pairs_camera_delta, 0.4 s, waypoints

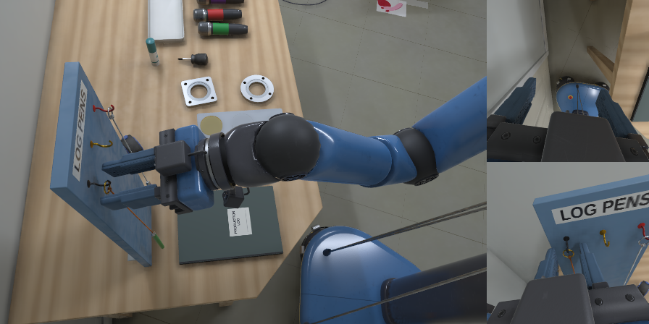R -163 30 456, -96 21 18, -12 -90 42, 35. L -114 389 586, -6 42 90, 9 -90 43, 94. Camera 1683, 6 -42 -90

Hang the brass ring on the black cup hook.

R: position x=+38 y=-2 z=+4 rotation rx=-0.1 ry=+0.2 rz=-0.1 | L: position x=+0 y=+0 z=+0
